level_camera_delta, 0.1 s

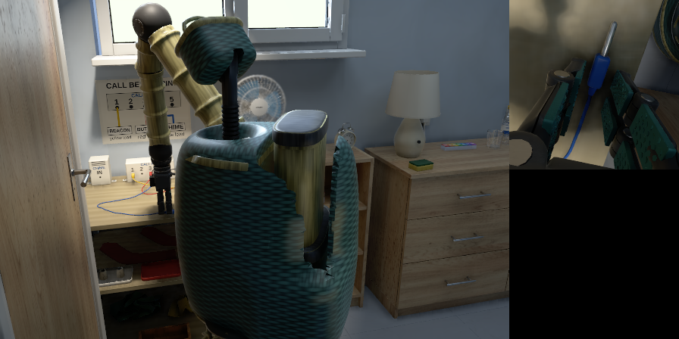R -353 679 1566, 0 100 -1, 16 -1 -99, 29. Base. Camera 707, 0 32 95, 100 1 0

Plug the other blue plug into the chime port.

R500501500500500500500 B500500500
